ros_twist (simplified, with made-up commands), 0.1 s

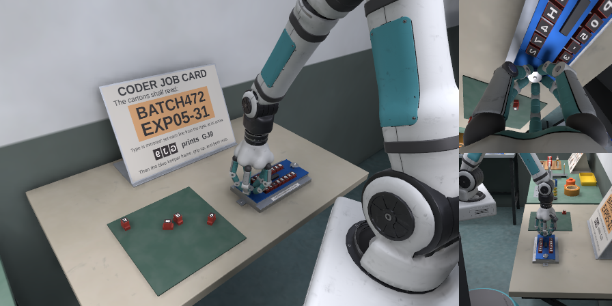R 388 -238 45, 0 0 -100, -65 76 0, 24, tips 0 -20 148, 19 -6 147, 12 16 147, -12 16 147, -20 -7 147. Camera 174 427 604, 33 -77 -55, -90 -43 6

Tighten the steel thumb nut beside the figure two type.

twist: {linear: {x: 0.004, y: 0.001, z: -0.002}, angular: {x: 0.00, y: 0.00, z: 0.00}}
gripper: {position: 0.007}
thumb: {thumb_x: 0.000, thumb_y: 0.051, thumb_z: -0.029}
index: {index_x: -0.044, index_y: 0.016, index_z: -0.037}
middle: {middle_x: -0.029, middle_y: -0.042, middle_z: -0.037}
ring: {ring_x: 0.033, ring_y: -0.046, ring_z: -0.035}
little: {little_x: 0.057, little_y: 0.028, little_z: -0.032}
